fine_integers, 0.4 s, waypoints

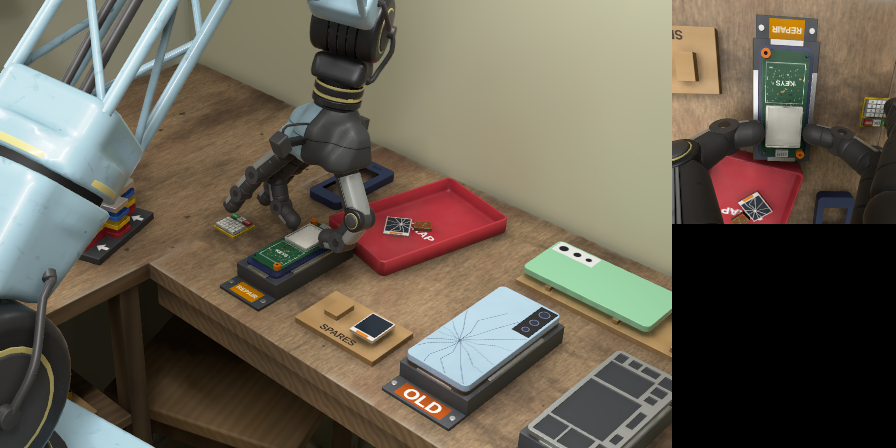R 694 149 39, -22 6 -97, 15 99 3, 38, tips 0 -32 157, 30 110 168, 0 30 160, -30 110 168. Camera -268 -545 806, 70 47 -53, 57 -82 2
69437,14865,3900,-2199,-29034,-629,3802,0,-3178,15724,3034,11023,16808,0,2954,16014,-3034,10970,16820

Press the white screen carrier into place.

69452,14866,4124,-2205,-29071,-603,4278,0,-3485,15744,3034,11523,16458,0,3026,16006,-3034,11470,16470
